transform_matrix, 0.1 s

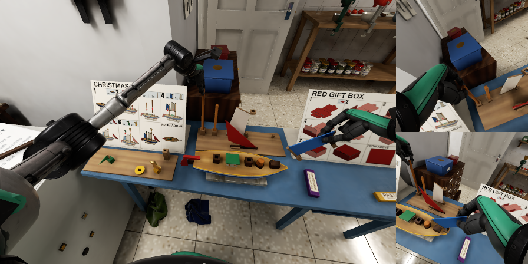R 476 -270 273, 5 40 -91, 99 10 10, 0, tips 15 39 124, 24 51 125, 6 53 125, -10 43 56, -22 42 51. L 657 122 262, 7 -24 -97, -99 -12 -4, 1, tips 15 -34 124, 16 -56 125, 6 -44 72, -10 -40 64, -21 -39 58. Base. Head 12 45. Camera 93 17 632, 67 15 -73, 21 -98 -1
right matrix: -0.131 0.990 0.050 0.476 0.909 0.100 0.405 -0.270 0.396 0.099 -0.913 0.273; gripper: 0.000; thumb: 0.015 0.039 0.124; index: 0.024 0.051 0.125; middle: 0.006 0.053 0.125; ring: -0.010 0.043 0.056; little: -0.022 0.042 0.051
left matrix: 0.103 -0.992 0.068 0.657 -0.965 -0.116 -0.237 0.122 0.243 -0.041 -0.969 0.262; gripper: 0.001; thumb: 0.015 -0.034 0.124; index: 0.016 -0.056 0.125; middle: 0.006 -0.044 0.072; ring: -0.010 -0.040 0.064; little: -0.021 -0.039 0.058
base: 0.000 0.000 0.000
head: 0.213 0.787

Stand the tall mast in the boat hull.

right thumb: 0.018 0.057 0.117; index: 0.021 0.041 0.121; middle: 0.005 0.044 0.120; little: -0.021 0.041 0.052
left matrix: 0.102 -0.992 0.068 0.656 -0.965 -0.116 -0.237 0.122 0.243 -0.041 -0.969 0.277; gripper: 0.000; thumb: 0.016 -0.047 0.120; index: 0.018 -0.044 0.121; middle: 0.006 -0.044 0.069; ring: -0.010 -0.040 0.061; little: -0.020 -0.039 0.056
base: 0.000 0.000 -0.001
